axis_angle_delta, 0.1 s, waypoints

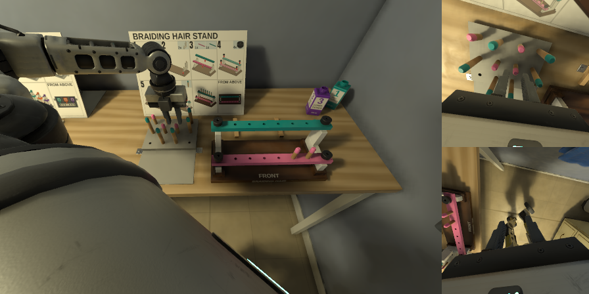R 326 -203 232, 0 0 -100, -47 -88 0, 42. L 343 431 80, 0 0 -100, 61 -79 0, 27. Base. Head 37 53. Camera 100 45 485, 49 37 -79, 60 -80 0

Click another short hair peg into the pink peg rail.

right position: 0.0 0.1 0.0; rotation: 0.01 0.03 1.00 0.6
left position: 0.0 0.0 -1.0; rotation: -0.43 -0.71 -0.57 0.1
base: 0.0 0.0 0.0
head: -0.2 -0.1
